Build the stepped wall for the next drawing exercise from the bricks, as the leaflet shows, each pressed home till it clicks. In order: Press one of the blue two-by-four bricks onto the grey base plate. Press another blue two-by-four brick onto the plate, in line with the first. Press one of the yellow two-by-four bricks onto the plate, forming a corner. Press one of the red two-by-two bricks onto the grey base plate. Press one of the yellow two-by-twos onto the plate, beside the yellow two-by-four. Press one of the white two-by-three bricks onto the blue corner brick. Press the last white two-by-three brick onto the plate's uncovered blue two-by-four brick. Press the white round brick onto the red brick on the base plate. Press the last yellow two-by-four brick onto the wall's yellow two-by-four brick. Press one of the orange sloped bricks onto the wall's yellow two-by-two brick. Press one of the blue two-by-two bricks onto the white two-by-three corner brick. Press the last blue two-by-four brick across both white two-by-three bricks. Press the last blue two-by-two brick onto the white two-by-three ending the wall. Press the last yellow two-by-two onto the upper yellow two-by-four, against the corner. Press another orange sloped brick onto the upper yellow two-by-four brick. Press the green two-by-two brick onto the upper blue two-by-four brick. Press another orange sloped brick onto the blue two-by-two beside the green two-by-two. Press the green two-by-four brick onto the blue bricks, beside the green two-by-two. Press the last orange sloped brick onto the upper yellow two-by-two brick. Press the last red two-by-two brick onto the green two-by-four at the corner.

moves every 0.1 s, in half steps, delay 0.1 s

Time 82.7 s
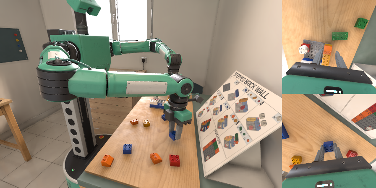C521 R534589368500600500537500407030e446522343 L553579459500600500594500466043e530507550

R511470611500534500500 L588492563500506500500e499502526
R509474610501534502500e549490534 L589504565500504500500
R509476610501534502500e555486540 L588512563499506498500
R509476610500534500500e554490543 L585522562499506498500
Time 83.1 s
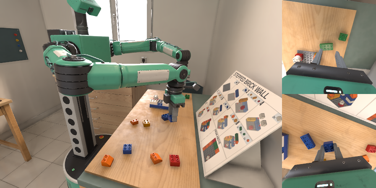C521 R536584388500600500516500401030e453521348 L569577470500600500593500462043e530507554

R508480612500534500500 L574530555500506500500
R509482610500534500500 L554532539
R510484609502534499500 L531526522
R509488610502534499500 L512512509
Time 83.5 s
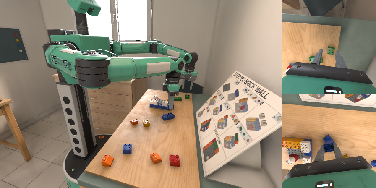C521 R539580414499600500488500401030e466519359 L586584482499600500591501459043e530513556

R506496597500530500500
R504508576500524500500
R503514546500516500500
R501512518
